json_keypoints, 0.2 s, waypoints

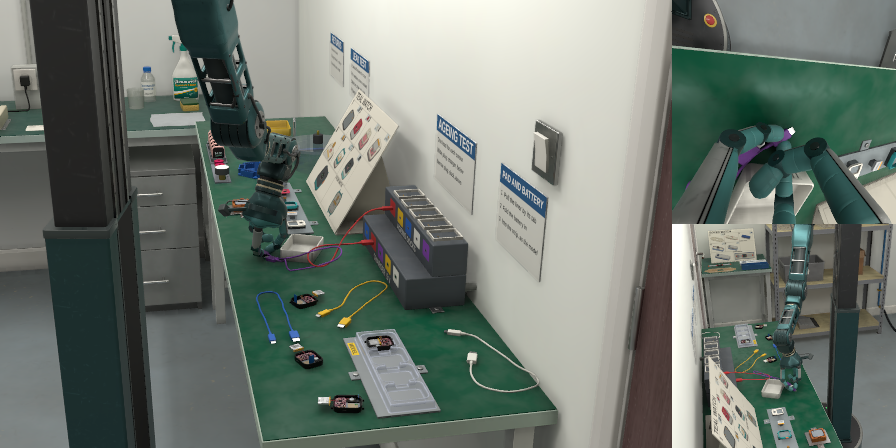R 146 391 16, -11 32 -94, 28 92 28, 14, tips 0 -9 149, -18 -11 99, -14 8 152. Base. Camera 294 -1477 775, 1 94 -35, 100 -1 1
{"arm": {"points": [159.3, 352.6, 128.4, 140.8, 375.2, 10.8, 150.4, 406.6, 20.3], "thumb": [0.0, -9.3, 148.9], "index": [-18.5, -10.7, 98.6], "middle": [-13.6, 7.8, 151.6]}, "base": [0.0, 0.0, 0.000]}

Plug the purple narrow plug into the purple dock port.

{"arm": {"points": [158.2, 353.0, 124.1, 141.2, 381.8, 8.4, 146.9, 400.1, 13.9], "thumb": [0.0, 11.1, 135.6], "index": [-18.6, -10.8, 99.2], "middle": [3.3, -2.1, 142.1]}, "base": [0.3, 0.0, -0.001]}
